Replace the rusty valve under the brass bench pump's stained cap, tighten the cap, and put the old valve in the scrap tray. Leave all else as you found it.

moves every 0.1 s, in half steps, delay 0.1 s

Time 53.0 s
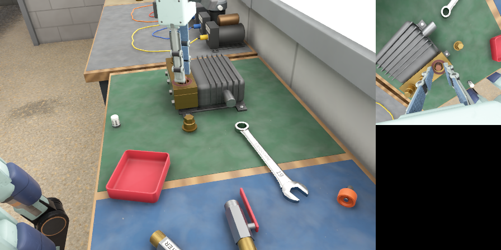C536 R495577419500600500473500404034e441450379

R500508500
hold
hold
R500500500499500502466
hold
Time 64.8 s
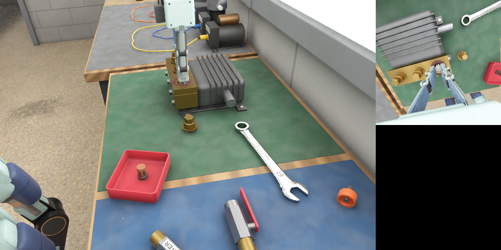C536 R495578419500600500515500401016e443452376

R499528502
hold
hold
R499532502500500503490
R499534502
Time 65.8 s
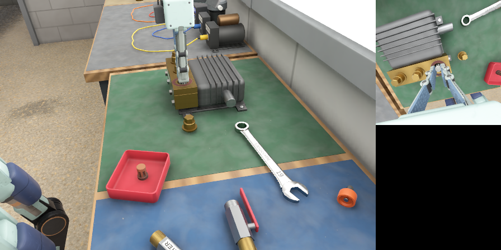C536 R495578419501600500515500401016e443452376

R499542502
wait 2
R499528502
R499514502
R499508502
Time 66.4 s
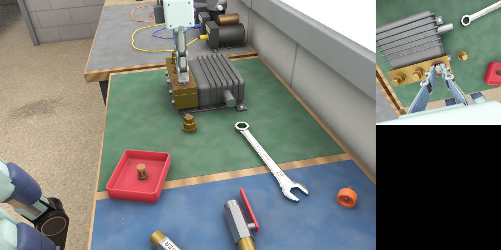C536 R495578419501600500515500401016e443452376

R499502502
R499500502
R499500502500500500500
hold
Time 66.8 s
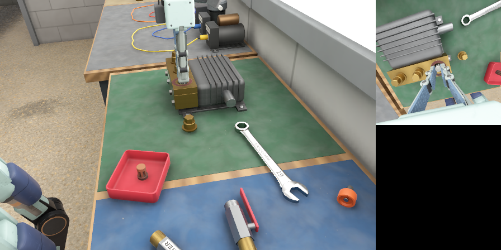C536 R495578419500600500515500401016e443452376

hold
R499500502500500500518
hold
hold
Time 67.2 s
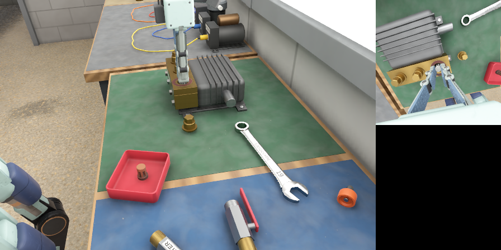C536 R495578419500600500515500401019e443452376

hold
hold
hold
R501492498
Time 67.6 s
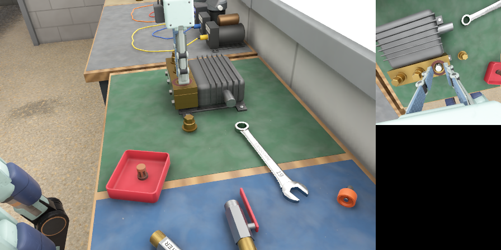C536 R494578419500600500515500401034e443452376

R501476498
R499466494
R501466486
R505476465
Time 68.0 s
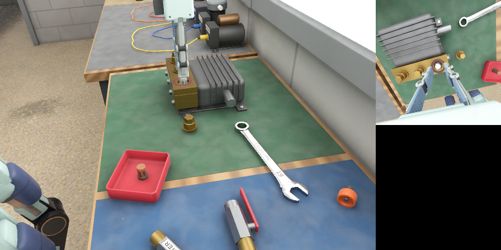C536 R494573418500600500515500401034e440450375

R508486440
R510504422
R511522421
R509544432
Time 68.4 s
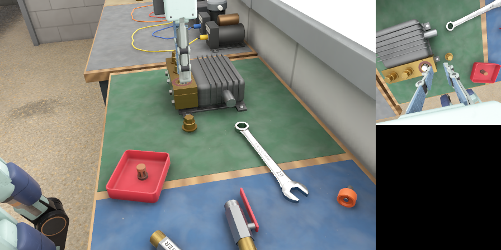C536 R496571405501600500515500401034e437447369

R506560448
R506562468
R503550484
R501532496
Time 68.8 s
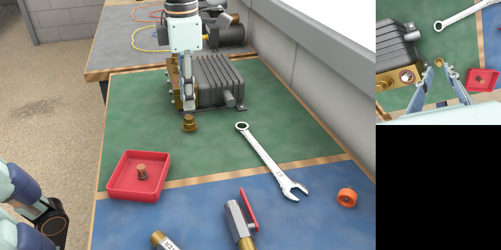C536 R498583395500600500515500401034e442452364

R500516500
hold
hold
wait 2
R500512500
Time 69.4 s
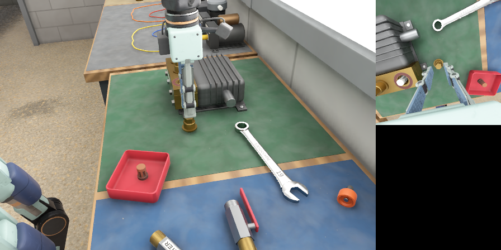C536 R498586394500600500515500401034e444454364

R498524499
R500528500
R500524500
R501514498
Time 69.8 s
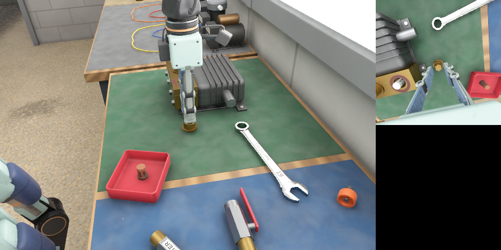C536 R498591394500600500515500401034e446456364

R500508500
R500502500
R500500500
R500500500500500500466
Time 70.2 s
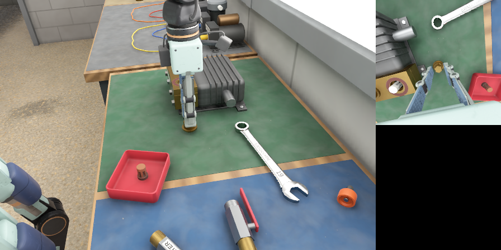C536 R498593394500600500515500401034e447457364

R500500500
hold
hold
hold
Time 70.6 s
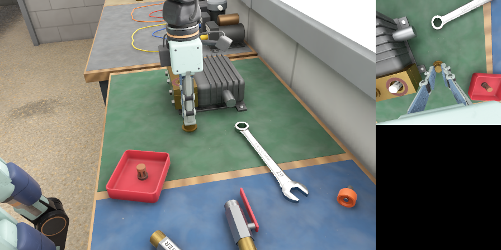C536 R498593394500600500515500401020e447457364

hold
R502496501
R500482500
R499460502
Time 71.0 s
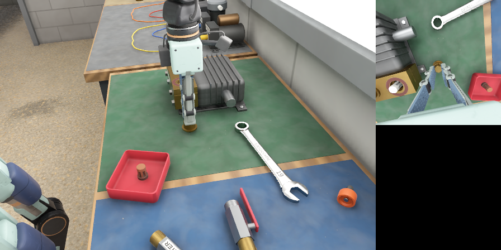C536 R498593394500600500515500401019e447457364

R498434509500496500500
R499414517500492500500
R496408533499492502500
R494414552500492503500
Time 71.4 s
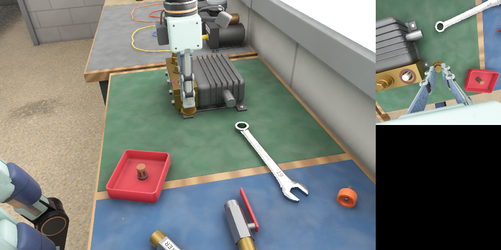C536 R498579396501600500518500402019e441450364

R492434569502492501500
R490456575500492500500
R491480570500494500500
R493500559500494500500
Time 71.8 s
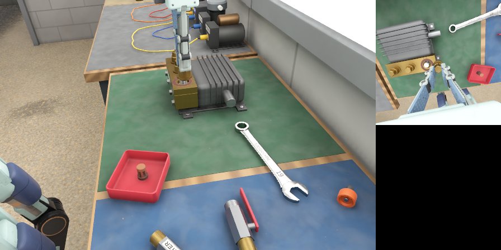C536 R496564410500600500524500403019e436446369

R496518536
R498524519502498501500
R499516507
hold
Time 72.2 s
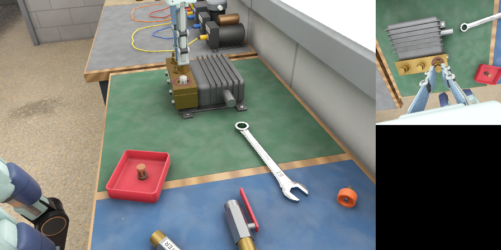C536 R495567419499600500527500404019e439448373

hold
R498500499
hold
hold
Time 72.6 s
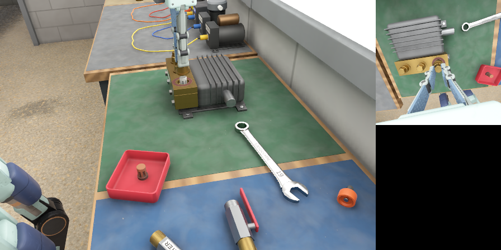C536 R495568419499600500527500404019e439448373

hold
R500510500
R498522499
R498526499
R500520500
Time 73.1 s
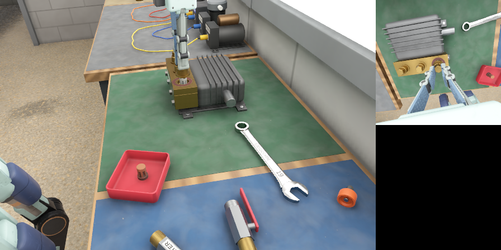C536 R495570419499600500527500404019e440449373

R500512500
R500506500500504500500
R500502500501524498500
R500502500501550498500
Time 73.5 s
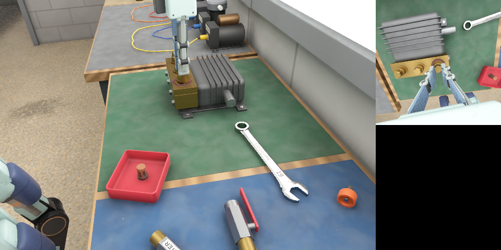C536 R495573419499600500526500403019e441450374

R500502500498578499500
R500502500500598500500
R500502500500608500500
R500502500498608499500
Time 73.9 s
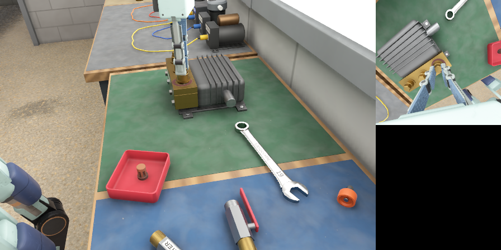C536 R495573419500600501472501404019e439448378

R500502497500608500500
R500502497500608500500
R500502497499608502500
R500502497499606502500
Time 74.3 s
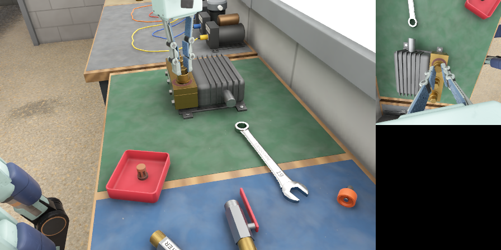C536 R495573419500600501410501455019e436447385

R498502499497608500500
R498502499497608500500
R497502497500608500500
R498502496500606500500
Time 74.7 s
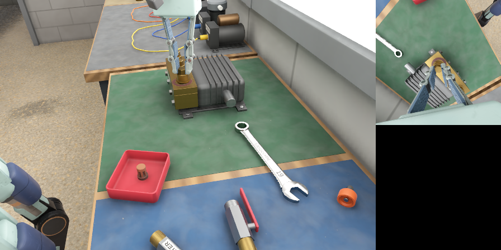C536 R495573419500600500406500535019e434446392

R497502497499608502500
R497502497499610502500
R497502497499608502500
R497502497499608502500
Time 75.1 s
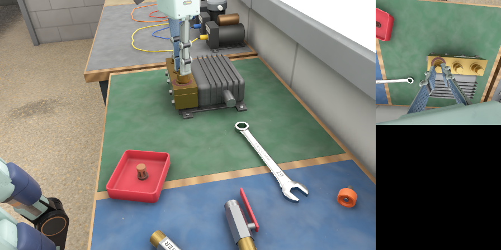C536 R495573419501600500462500592019e431446398

R497500497500608500500
R497500497500606500500
R497500497500606500500
R497500497500608500500e485510540
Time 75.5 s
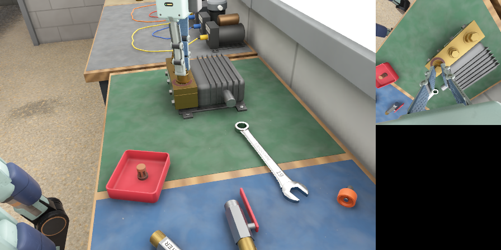C536 R495573419500600500541500591019e429447405

R497500497500608500500
R497500500500606500500
R498500499500606500500
R498500499500608500500
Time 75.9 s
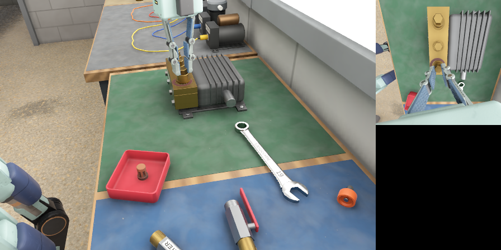C536 R495573419500600500595500532019e426450413

R498500499500608500500
R498500499498608499500
R498498499498608499500
R498498499500604500500
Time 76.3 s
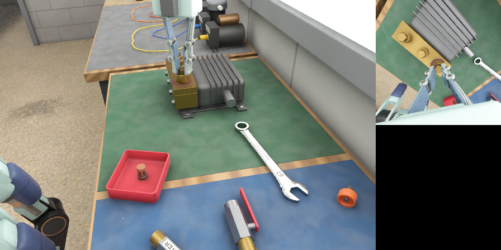C536 R495573419500600500588500452019e423453420

R498498499498586499500
R498498499498566499500
R498498499500534500500
hold
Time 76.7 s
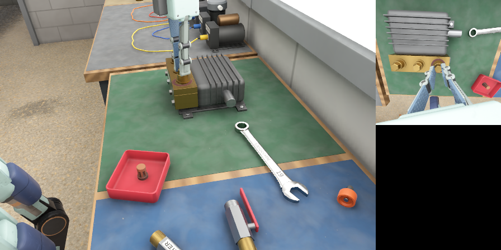C536 R495573419500600501540501408019e421456426

R498498499498502499500
hold
hold
R498498499499498502515
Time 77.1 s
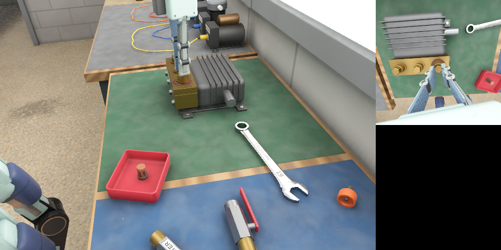C536 R495573419500600501535500406019e421456427

hold
hold
hold
R500502500500496500500
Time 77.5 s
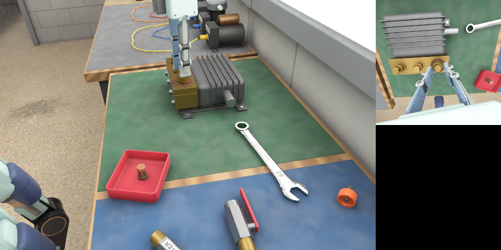C536 R495573419500600500536500407034e421457427

R500502500500474500500
R500500500500448500500
R500498500500422500500
R500500500500400500500
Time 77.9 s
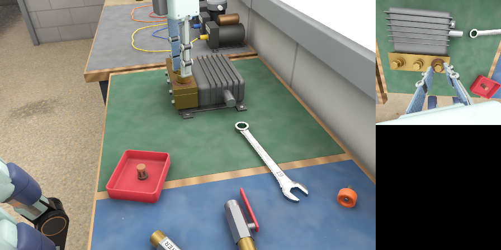C536 R495573419500600500553500415034e422455425

R500500500500392500500
R501500498502392501500
R500500500502392501500
R502500501500390500500
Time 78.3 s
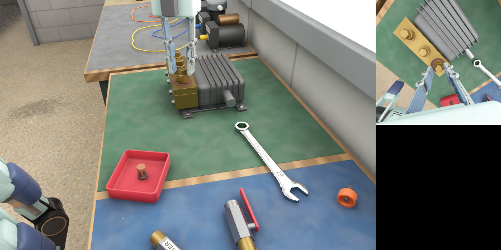C536 R494573419500600500598500478034e424451417

R500500500500390500500
R500500500499392502500
R500500500499392502500
R500500500502392501500
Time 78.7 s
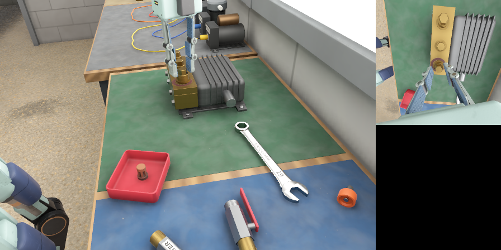C536 R495573419500600500582500558034e427449410

R500500500502390501500
R500500500500392500500
R500500500500392500500
R500500500500392500500
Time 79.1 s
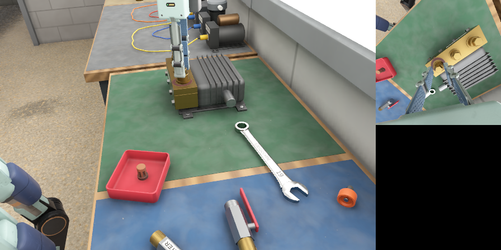C536 R495573419500600500512500599034e429447403

R500500500502392501500
R500500500500392503500
R501500498500390500500
R500500500500390500500
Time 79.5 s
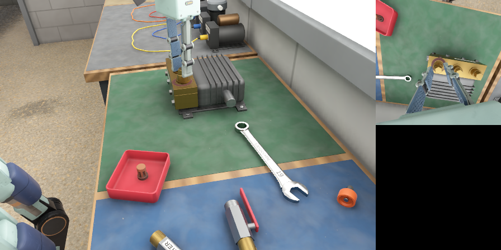C536 R495573419500600500435500576034e432446396

R500498500500392500500e508500478
R502500501500392500500
R500500503500390500500
R500500500500390500500
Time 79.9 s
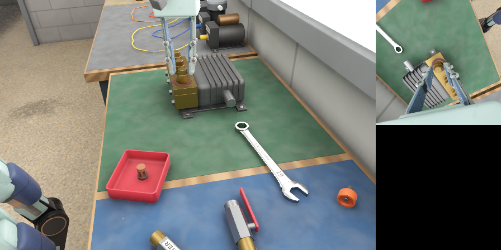C536 R495573419500600500400500503034e434446390

R498500499500392500500
R500502500500392500500
R500502500499392502500
R500500500499390502500
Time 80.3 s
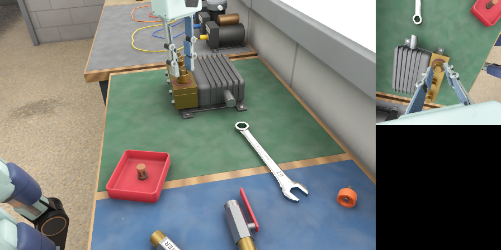C536 R495573419501600500430500428034e437447383

R500498500502390501500
R500500500502396501500
R500502500500414500500
R502500501500434500500
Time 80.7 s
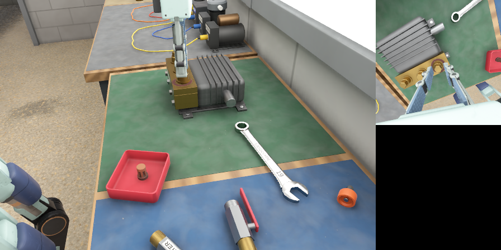C536 R495573419500600500505500400034e440450376

R500500500500464500500
hold
hold
hold
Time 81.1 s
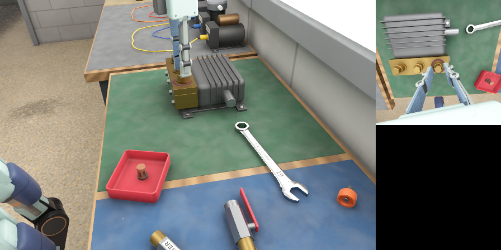C536 R495573419500600500536500407034e441451373

R500500500500500500466
hold
hold
hold
hold
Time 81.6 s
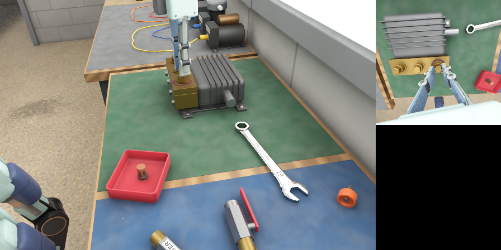C536 R495573419500600500536500407020e441451373

hold
hold
hold
R500500500500514500500
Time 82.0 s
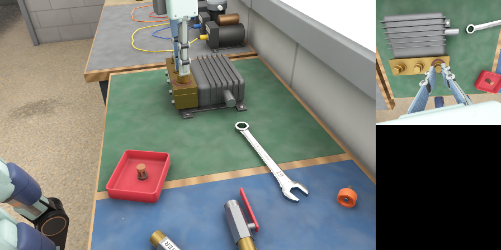C536 R495573419500600500536500407019e441451373

R500500500500538500500
R500500500500566500500
R500500500500590500500
R498500499500604500500
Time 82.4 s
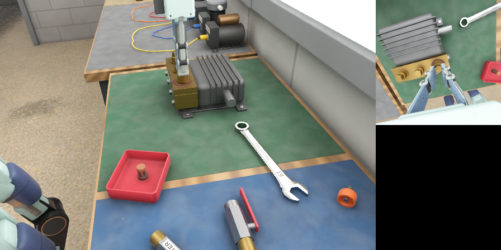C536 R495573419500600500509500400019e440450376

R498500499500610500500
R498500499500610500500
R498500499500610500500
R498500499498610499500
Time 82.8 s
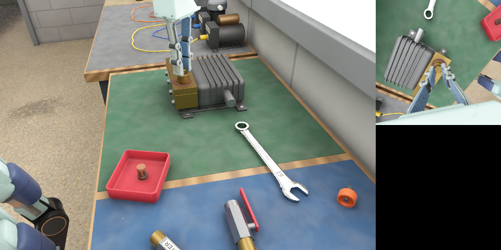C536 R495573419500600500434500425019e438448382

R498500499498608499500
R498500499500608500500
R498500499500608500500
R498500499498608499500
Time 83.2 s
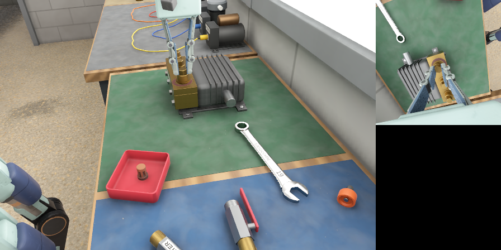C536 R495573419500600500400500499019e435447389

R498500499498610499500
R498500499500610500500
R497500497500610500500
R497500497498610499500
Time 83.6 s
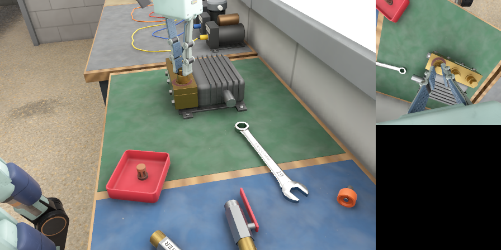C536 R495573419500600500432500573019e432447396

R497500497498608499500
R497500497500608500500
R497500497499610502500
R497500497499610502500
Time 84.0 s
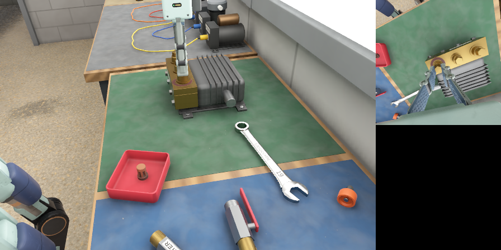C536 R495574419500600500508499600019e430447402

R497500497500610500500
R497500497500610500500
R498500499500608500500
R498500499500608500500
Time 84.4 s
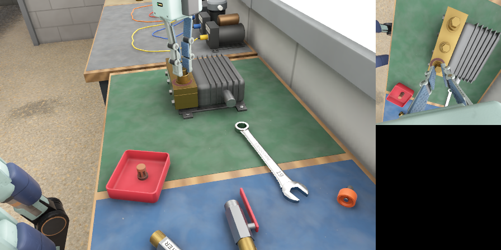C536 R495574419500600501580500561019e427449409

R498500499500610500500e486516543
R498500499498610499500
R498500499497608500500
R498500499499608502500
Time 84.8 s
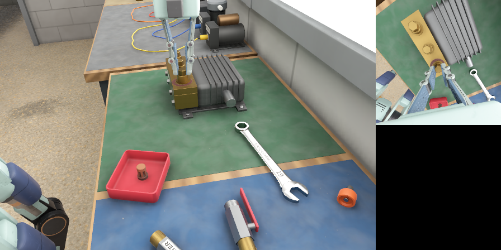C536 R495574419500600501598500482019e424452418

R498500499498608499500
R498498499498598499500
R498498499500580500500
R498498499500550500500
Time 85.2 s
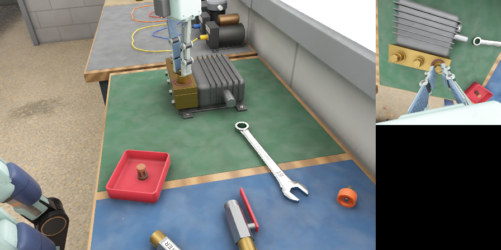C536 R495574419500600501556500417019e422456425

R498498499497522500500
hold
hold
R498498499500498500515
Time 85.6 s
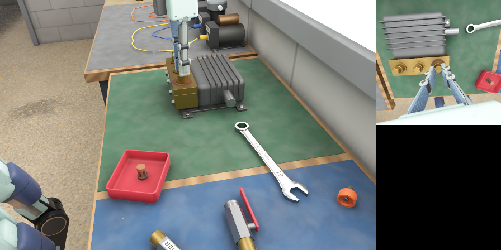C536 R495574419500600500535500406019e421457427

hold
hold
hold
R500502500500496500500
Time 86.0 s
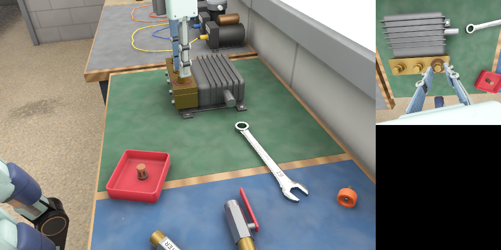C536 R495573419500600500536500407034e421457427

R500502500500474500500
R500500500500448500500
R500498500500422500500
R500500500500402500500
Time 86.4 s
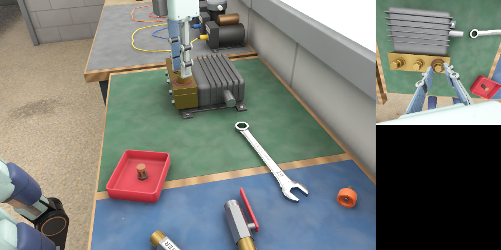C536 R495574419500600500554500416034e422456425

R501500498500394500500
R500500500499392502500
R500500500499390502500
R500500500502390501500
